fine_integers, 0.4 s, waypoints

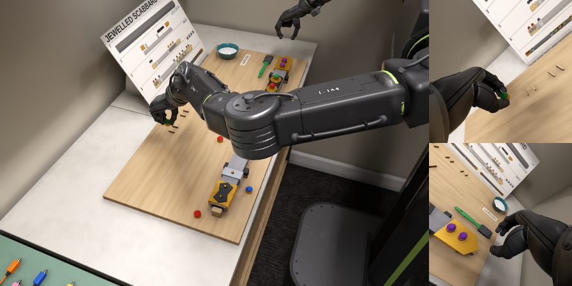R 431 -386 125, 0 0 -100, 100 1 0, 28, tips 12 19 104, 20 59 105, 6 60 105, -9 34 55, -18 33 50. L 649 144 95, 0 0 -100, -100 -1 0, 11, tips 13 -27 104, 20 -51 105, 6 -51 105, -9 -35 47, -18 -35 43. Base. Camera 237 763 744, 28 -64 -71, -93 -37 -3
43129,-38564,12509,22124,22267,-56,2820,1248,1892,10434,1978,5916,10503,575,6030,10529,-859,3352,5547,-1804,3286,4990,64884,14420,9542,22284,-22114,77,1133,1303,-2678,10427,1970,-5070,10481,565,-5072,10492,-885,-3537,4729,-1836,-3494,4309,0,0,0

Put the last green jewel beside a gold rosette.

43158,-38545,12504,22123,22267,-45,2847,1237,1919,10430,1976,5922,10501,569,6094,10517,-864,3344,5549,-1751,3323,4905,53870,2675,9537,22267,-22056,241,0,1481,-4082,9998,1838,-4367,10228,501,-4447,10195,-853,-3507,4744,-1804,-3499,4318,-7,-8,-3
